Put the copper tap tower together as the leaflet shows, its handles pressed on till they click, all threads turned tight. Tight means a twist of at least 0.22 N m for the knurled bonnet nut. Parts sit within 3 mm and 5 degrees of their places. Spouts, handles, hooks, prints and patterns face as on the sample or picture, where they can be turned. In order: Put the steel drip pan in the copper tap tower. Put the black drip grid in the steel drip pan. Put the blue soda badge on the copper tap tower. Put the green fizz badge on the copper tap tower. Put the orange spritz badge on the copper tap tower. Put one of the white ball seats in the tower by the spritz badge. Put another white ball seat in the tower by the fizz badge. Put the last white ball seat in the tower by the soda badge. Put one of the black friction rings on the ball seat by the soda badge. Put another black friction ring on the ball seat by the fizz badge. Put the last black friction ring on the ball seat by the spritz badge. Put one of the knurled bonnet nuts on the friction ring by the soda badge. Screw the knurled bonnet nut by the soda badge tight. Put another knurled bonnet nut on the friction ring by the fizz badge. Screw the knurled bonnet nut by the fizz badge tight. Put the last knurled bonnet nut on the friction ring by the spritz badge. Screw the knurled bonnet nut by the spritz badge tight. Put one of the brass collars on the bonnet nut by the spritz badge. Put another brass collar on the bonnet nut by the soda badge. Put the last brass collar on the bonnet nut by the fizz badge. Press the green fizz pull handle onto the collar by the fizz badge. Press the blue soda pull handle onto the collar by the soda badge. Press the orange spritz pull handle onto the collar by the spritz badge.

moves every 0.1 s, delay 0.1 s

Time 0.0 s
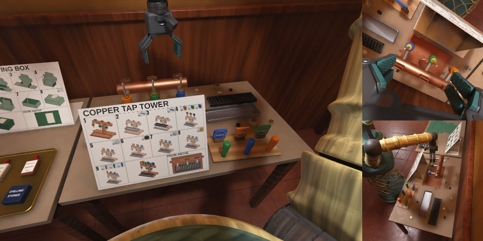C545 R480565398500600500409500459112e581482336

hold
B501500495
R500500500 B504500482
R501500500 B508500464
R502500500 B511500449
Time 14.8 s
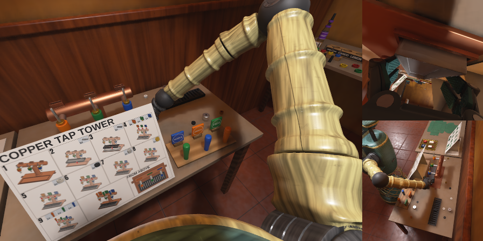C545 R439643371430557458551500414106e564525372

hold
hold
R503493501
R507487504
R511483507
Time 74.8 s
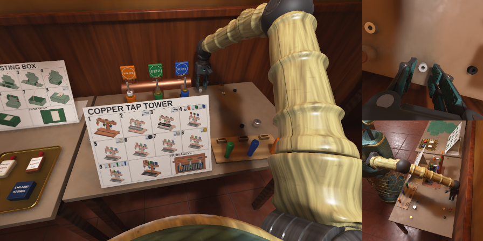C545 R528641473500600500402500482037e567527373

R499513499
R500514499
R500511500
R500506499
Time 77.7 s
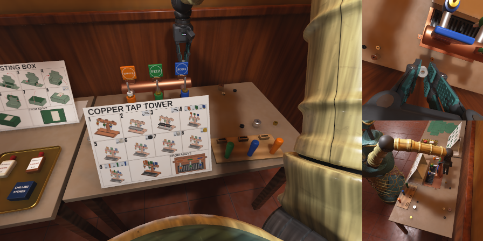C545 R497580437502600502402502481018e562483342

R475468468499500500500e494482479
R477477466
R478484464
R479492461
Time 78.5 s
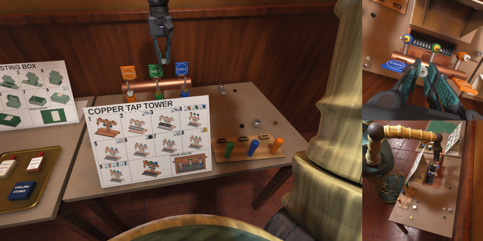C545 R478571403501600501402501481018e558468324

R484514465
R490514478
R496514491
R499509498
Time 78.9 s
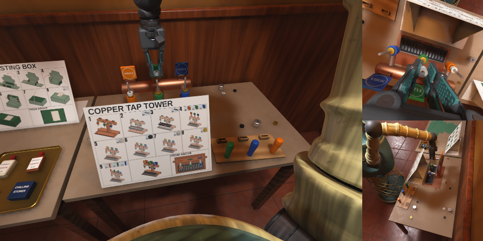C544 R473577393500600500402500482018e556466321

hold
hold
hold
hold
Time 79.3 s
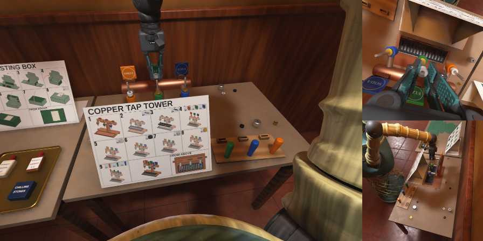C545 R473577393500600500402500482018e555466321

hold
R500500500
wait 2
R500504500
R500507500
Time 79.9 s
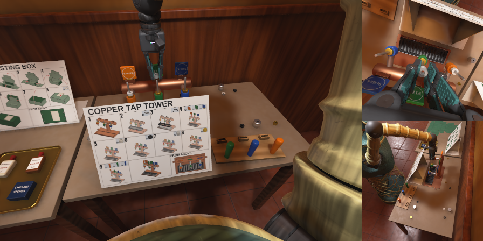C545 R473578393500600500402500482018e555467321

R499509500
R499510500
R500515500
R500521500e497506510
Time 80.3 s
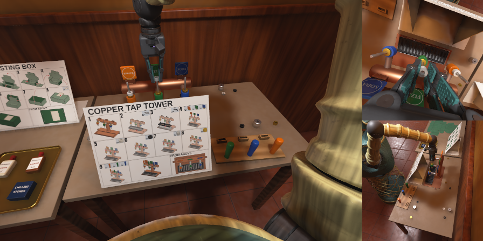C545 R473582393500600500402500482018e554468323

R500525500
R500525500
R500519499
R500513499
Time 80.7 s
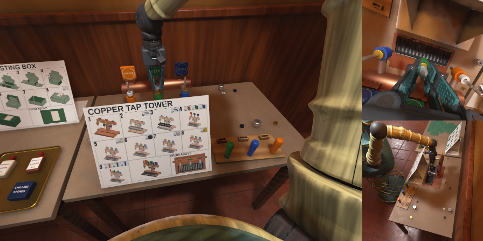C545 R473593393500600500402500482018e551470327

R500506500
hold
hold
R499500500500500500519
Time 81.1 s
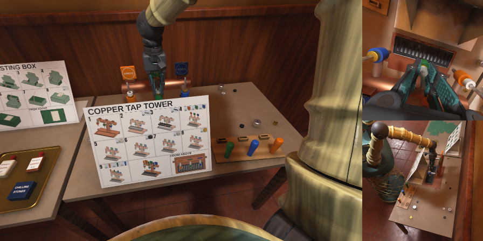C545 R473595393500600500402500482018e551471328

hold
hold
hold
hold
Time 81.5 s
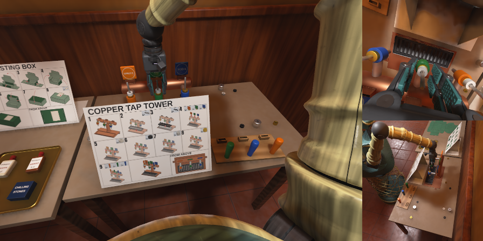C545 R473595393500600500402500482037e551471328

hold
R500489500
R500477500
R500466500e511493489
R501461500e513493488
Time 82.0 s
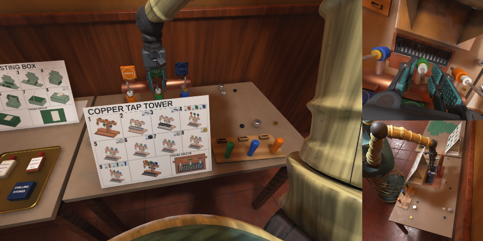C545 R473589393500600500402500482037e553469325

R506464504e514494489
R512470508
R524477515500500501500
R536483523
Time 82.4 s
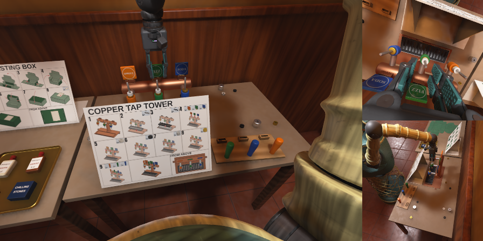C545 R477574396499600500402499482037e561467321

R543488527500500501500e533508504
R544491528500500502500
R544495529
R544499529
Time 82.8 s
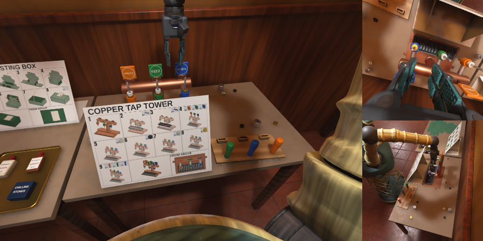C545 R496568408496600500402496482037e575471323

R543505529501500500500e526513510
R543510530e525516512
R541516530500500500500
R537522529
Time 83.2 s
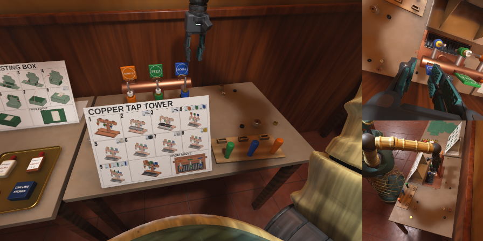C545 R515571421496600500402496482037e585478328

R533528527
R532532527e512520519
R531535526e511522520
R529536526e507521520
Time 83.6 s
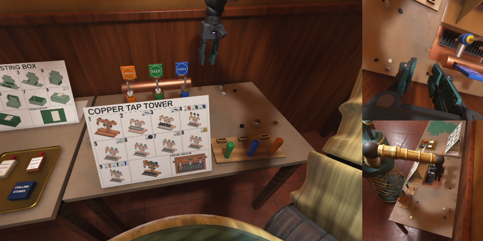C545 R530584433496600500402496482037e591487337

R527537525501500499500e505522520
R526537524501500498500e504523521
R527538524
R526539525
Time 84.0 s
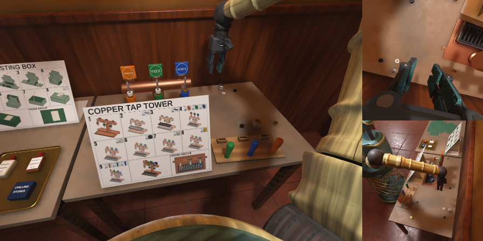C545 R542600445497600500402497482037e593497346

R526539524500500499500
R525539524
R525540524501500499500e503529520
R524540523e503530519
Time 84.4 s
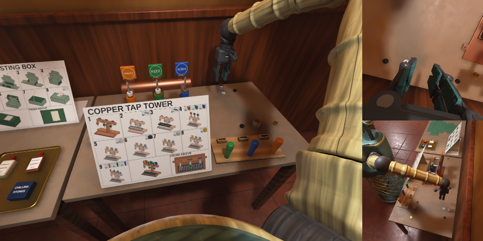C545 R554618456498600499402498482037e594509355

R522538520501500499500e501528517
R517534516e499525515
R511529511501500499500e499520512
R506524506e498515509
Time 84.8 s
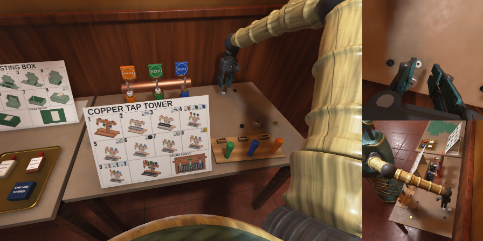C545 R563634464499600499402499482037e593521362

R503517503e498510506
R500511501e499506503
R499504500
hold
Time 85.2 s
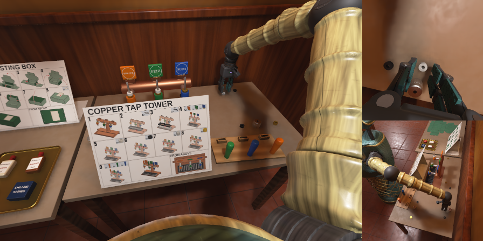C545 R564642465500600500402500482037e593524364

R499499499
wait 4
R499498499
hold
hold
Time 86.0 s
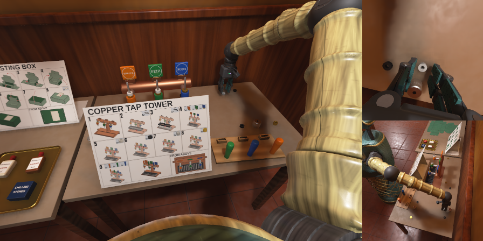C545 R564641465500600500402500482037e593524364

hold
R500506499
R500512499
R500514499
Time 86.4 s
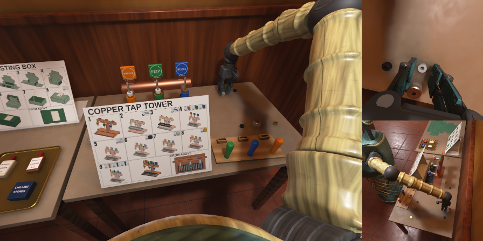C545 R564644465500600500402500482037e593525365

R500512500
R500506499
hold
hold
